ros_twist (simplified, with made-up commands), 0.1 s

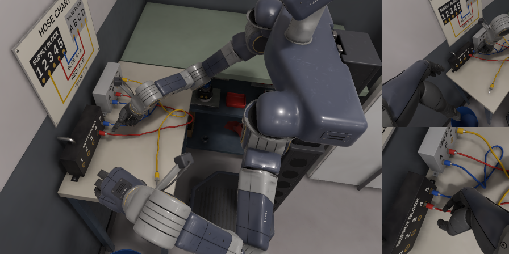R 553 40 98, 54 50 -67, 11 -84 -53, 10, tips 15 29 124, 15 64 125, 6 44 74, -10 40 66, -21 39 60. L 377 369 324, 3 -27 -96, -91 40 -14, 96, tips 15 12 123, 21 -106 124, 4 -106 125, -13 -107 122, -28 -104 102. Base. Camera 236 620 909, 4 -61 -79, -99 -13 5

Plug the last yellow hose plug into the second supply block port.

right_twist: {linear: {x: -0.062, y: 0.024, z: -0.005}, angular: {x: -0.19, y: 0.00, z: 0.64}}
right_gripper: {position: 0.010}
right_thumb: {thumb_x: 0.000, thumb_y: 0.000, thumb_z: 0.000}
right_index: {index_x: 0.000, index_y: 0.000, index_z: 0.000}
right_middle: {middle_x: 0.000, middle_y: 0.000, middle_z: 0.000}
right_ring: {ring_x: 0.000, ring_y: 0.000, ring_z: 0.000}
right_little: {little_x: 0.000, little_y: 0.000, little_z: 0.000}
left_twist: {linear: {x: 0.000, y: 0.000, z: 0.000}, angular: {x: 0.00, y: 0.00, z: 0.00}}
left_gripper: {position: 0.096}
left_thumb: {thumb_x: 0.000, thumb_y: 0.000, thumb_z: 0.000}
left_index: {index_x: 0.000, index_y: 0.000, index_z: 0.000}
left_middle: {middle_x: 0.000, middle_y: 0.000, middle_z: 0.000}
left_ring: {ring_x: 0.000, ring_y: 0.000, ring_z: 0.000}
left_little: {little_x: 0.000, little_y: 0.000, little_z: 0.000}
cmd_vel: {linear: {x: 0.000, y: 0.000}, angular: {z: 0.00}}
